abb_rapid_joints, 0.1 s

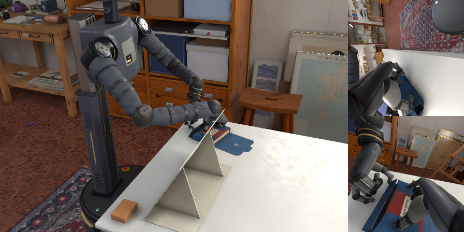R joints 50 25 -63 73 90 -62 -28, 524 -30 781, -33 15 -93, 41 91 0, 68, tips 16 -11 122, 15 101 125, 6 43 74, -10 40 66, -22 39 60. L joints 27 32 -54 104 66 -52 -101, 454 9 766, 61 -33 -72, 61 78 15, 38, tips 15 -10 115, 15 -84 116, 6 -43 74, -10 -40 66, -21 -39 60. Torso joints 672. Base. Camera 830 -1519 1666, -28 84 -47, 96 29 -4
T_ROB_R: MoveAbsJ [50.3,24.9,-62.8,72.9,89.8,-61.9,-28.3], vmax, fine, tool0;
T_ROB_R: g_MoveTo 67.7;
T_ROB_R: Set_thumb [16.2,-10.7,122.2];
T_ROB_R: Set_index [15.2,100.7,124.9];
T_ROB_R: Set_middle [5.9,43.3,74.1];
T_ROB_R: Set_ring [-9.8,40.2,66.1];
T_ROB_R: Set_little [-21.6,39.3,59.6];
T_ROB_L: MoveAbsJ [27.0,32.3,-54.3,104.4,66.3,-52.4,-100.7], vmax, fine, tool0;
T_ROB_L: g_MoveTo 38.4;
T_ROB_L: Set_thumb [14.6,-10.2,114.6];
T_ROB_L: Set_index [14.9,-83.8,116.0];
T_ROB_L: Set_middle [5.9,-43.4,74.4];
T_ROB_L: Set_ring [-9.6,-39.9,66.0];
T_ROB_L: Set_little [-21.4,-39.5,59.7];
Set_torso [671.7];
Set_base [0.0,0.0,0.0];

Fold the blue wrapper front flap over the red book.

T_ROB_R: MoveAbsJ [50.2,25.4,-62.7,74.1,89.8,-62.1,-27.7], vmax, fine, tool0;
T_ROB_R: g_MoveTo 61.1;
T_ROB_R: Set_thumb [13.1,-6.2,123.2];
T_ROB_R: Set_index [15.2,94.7,125.9];
T_ROB_R: Set_middle [5.9,43.3,74.0];
T_ROB_R: Set_ring [-9.5,40.1,66.5];
T_ROB_R: Set_little [-21.0,39.5,59.4];
T_ROB_L: MoveAbsJ [27.1,32.1,-54.3,103.9,67.0,-52.5,-101.0], vmax, fine, tool0;
T_ROB_L: g_MoveTo 38.9;
T_ROB_L: Set_thumb [15.3,-9.8,114.8];
T_ROB_L: Set_middle [6.0,-44.1,74.2];
T_ROB_L: Set_ring [-9.7,-39.9,66.0];
T_ROB_L: Set_little [-21.2,-39.0,60.3];
